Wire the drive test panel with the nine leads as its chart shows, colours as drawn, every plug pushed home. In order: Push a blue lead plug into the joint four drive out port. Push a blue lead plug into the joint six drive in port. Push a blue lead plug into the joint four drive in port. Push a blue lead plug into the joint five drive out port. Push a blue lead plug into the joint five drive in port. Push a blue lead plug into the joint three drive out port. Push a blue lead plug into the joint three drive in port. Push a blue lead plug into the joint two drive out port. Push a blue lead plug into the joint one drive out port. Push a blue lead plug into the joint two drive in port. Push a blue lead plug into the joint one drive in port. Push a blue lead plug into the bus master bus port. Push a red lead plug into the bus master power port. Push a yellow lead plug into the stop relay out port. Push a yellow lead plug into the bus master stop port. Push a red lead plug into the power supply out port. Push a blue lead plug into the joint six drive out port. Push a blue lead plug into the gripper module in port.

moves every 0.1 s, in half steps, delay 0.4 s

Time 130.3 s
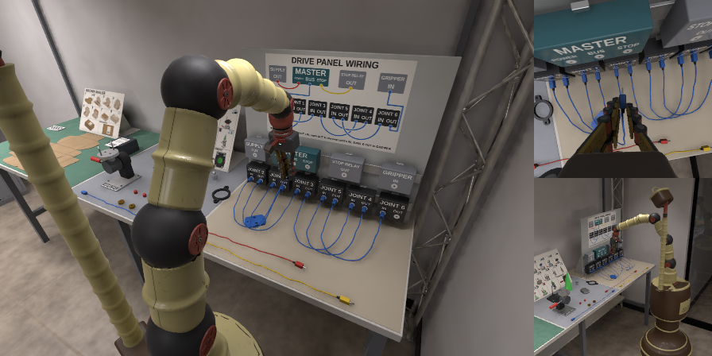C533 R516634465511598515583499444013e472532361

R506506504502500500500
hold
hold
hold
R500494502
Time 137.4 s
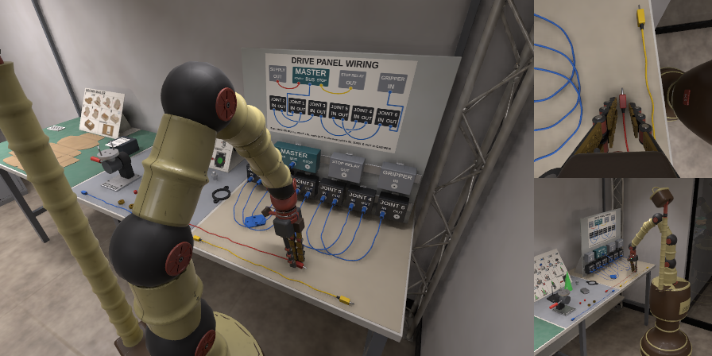C533 R519681404516598489445499416024e474533352

hold
hold
hold
hold
hold
R500496498
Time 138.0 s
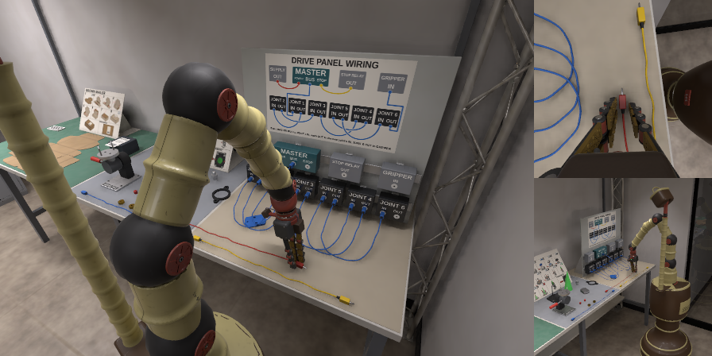C533 R519681404516598489445499416024e475533352

hold
hold
hold
R500482498
R498464502
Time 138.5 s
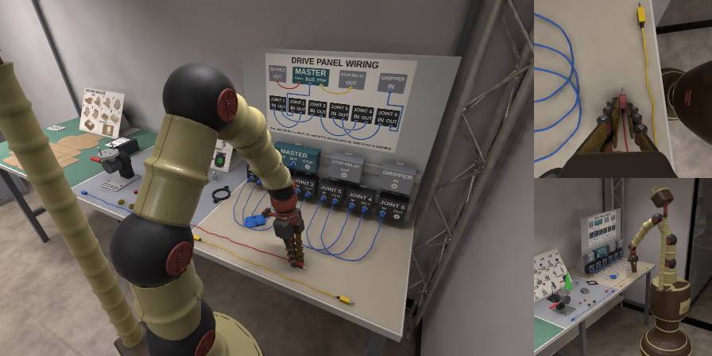C533 R519682404516598489445499416013e475533353

R495448518502494500500
R490440535500486500500
R486436555500472500500
R484438569500458500500
R481442575500448500500
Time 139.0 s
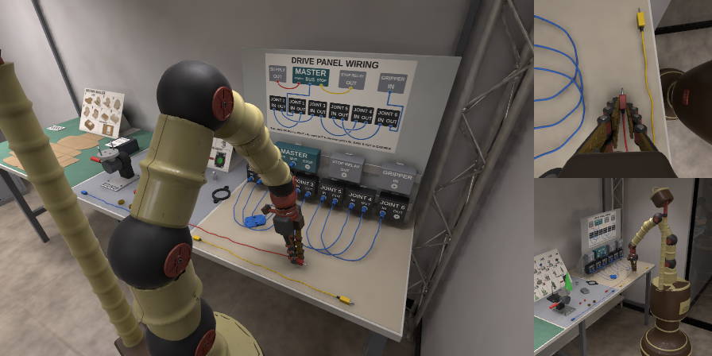C533 R519677405516598489446500416013e473532350

R481446575500444502500
R481446577500444502500
R481444577502444500500
R481446577502444500500
R481446579502442500500
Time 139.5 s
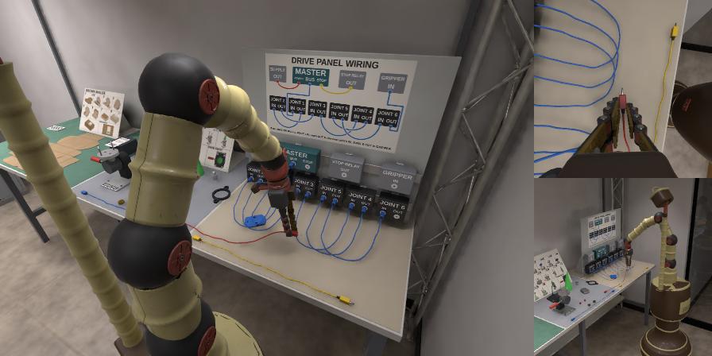C533 R515661422519598495478500402013e469529348

R481448579500442500500
R479448579500444500500
R481450579502444500500
R481452581502444502500
R479454581502442502500
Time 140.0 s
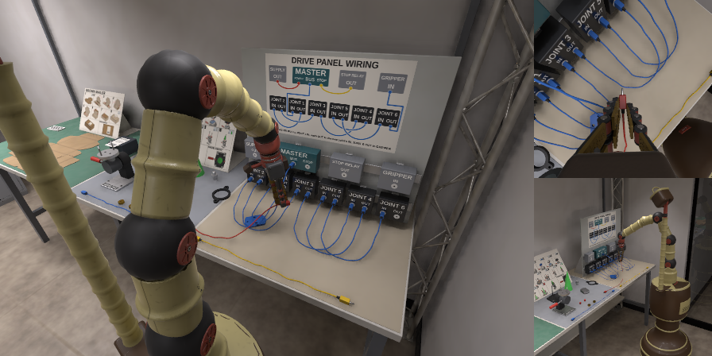C533 R509648443519598505530499405013e467529352

R481458583502444500500
R485468579502452500500
R491482576502462500500
R500498562502476500500
R507512547502488500500
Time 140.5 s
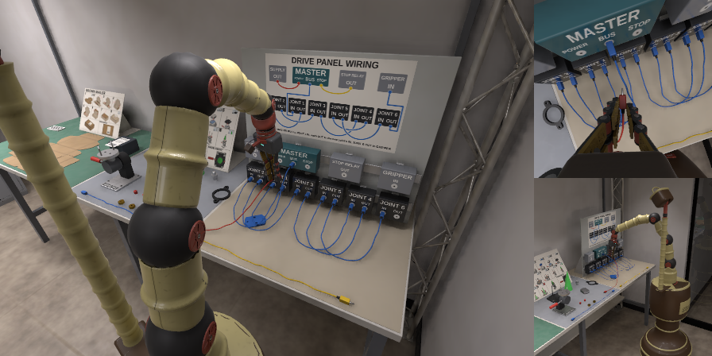C533 R504636466512598514574500433013e468531360

R510514531
R511512517
R506504504
hold
hold
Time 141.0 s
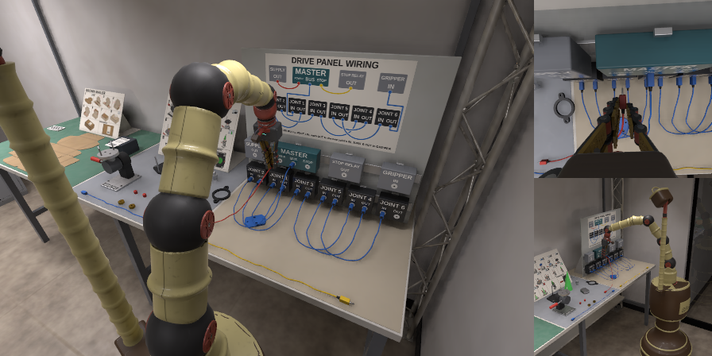C533 R503635483508598516589500454013e470536373

hold
R500498498
hold
R502496500
R504496504
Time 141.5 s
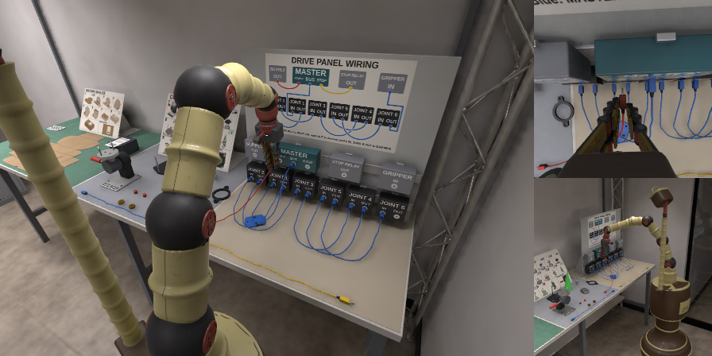C533 R504636485509598517588500453013e471538375

R507496510
R509496515
R509496515
R509496515
R511494515502500498500
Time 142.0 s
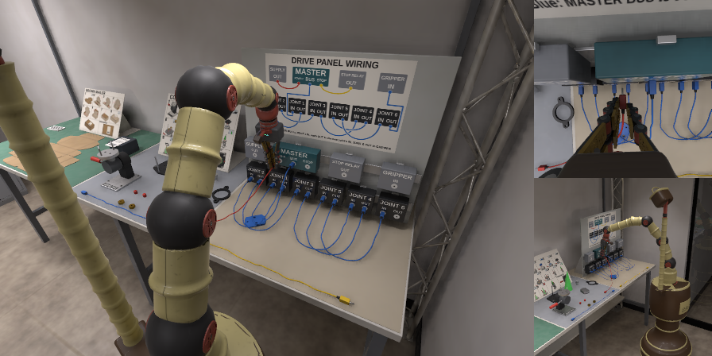C533 R504637486509598517588500453013e472538376

R511494517504500498500
R513492521
R515492523506500496500
R513492519506500496500
R507492510
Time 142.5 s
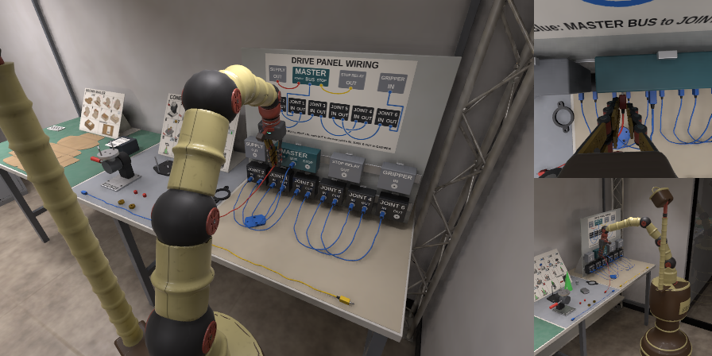C533 R507637491509598516588500453013e473541380

R502494502504500498500
R498496494
hold
hold
R498494494500500500511
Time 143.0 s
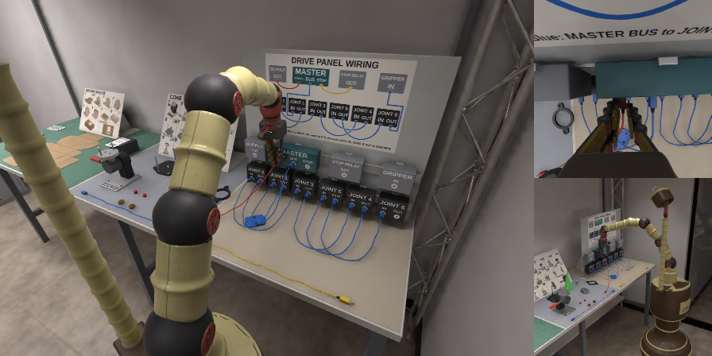C533 R507637492509598516588500453013e474543383

hold
hold
hold
hold
hold
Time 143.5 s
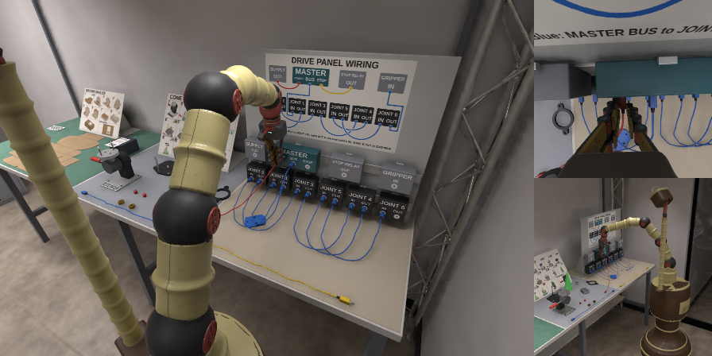C533 R507637492509598517589500454013e473542381

hold
R497488492
R493476482
R488452473
R486432469
